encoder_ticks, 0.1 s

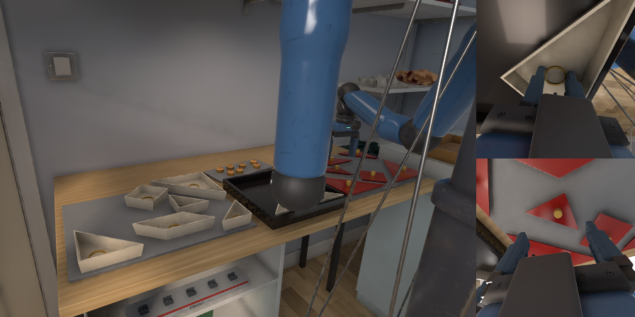R joints -2 18 91 0 -109 2, 540 -199 87, 0 0 -100, 0 -100 0, 94. L joints -30 -8 111 0 -103 -46, 341 62 26, 0 0 -100, -97 -24 0, 35. Torso joints 734. Base. Camera -385 472 438, 90 -27 -33, -28 -96 3
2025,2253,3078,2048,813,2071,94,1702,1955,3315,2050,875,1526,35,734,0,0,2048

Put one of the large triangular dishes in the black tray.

2025,2253,3078,2048,813,2071,94,1702,1955,3315,2050,874,1526,50,734,0,0,2048
